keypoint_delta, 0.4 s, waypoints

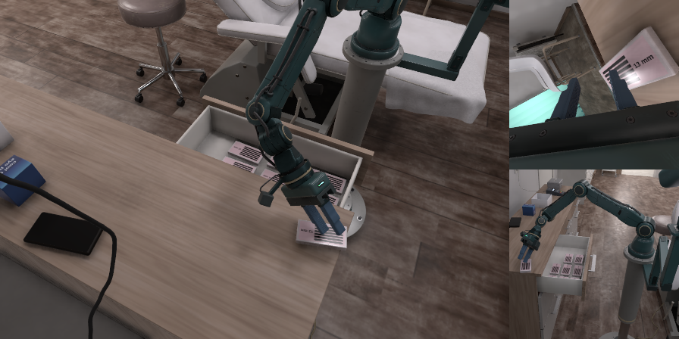R 157 652 362, 53 64 -55, -45 77 46, 43. Camera 851, 0 78 62, 100 0 0

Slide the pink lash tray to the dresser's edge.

R500516501500500500500500500
